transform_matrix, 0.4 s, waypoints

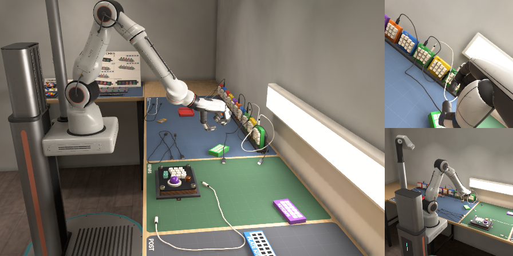R 668 -36 103, 33 10 -94, 92 18 34, 13, tips 24 42 155, 24 91 157, 9 62 105, -14 57 93, -31 56 84. Base. Camera 354 -1505 659, 12 93 -35, 99 -12 1
matrix: -0.198 0.922 0.332 0.668 0.980 0.175 0.098 -0.036 0.032 0.344 -0.938 0.103; gripper: 0.013; thumb: 0.024 0.042 0.155; index: 0.024 0.091 0.157; middle: 0.009 0.062 0.105; ring: -0.014 0.057 0.093; little: -0.031 0.056 0.084
base: 0.000 0.000 0.000

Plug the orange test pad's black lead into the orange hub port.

matrix: 0.155 0.973 0.173 0.651 0.957 -0.191 0.220 -0.158 0.247 0.131 -0.960 0.076; middle: 0.008 0.062 0.105; ring: -0.014 0.058 0.094
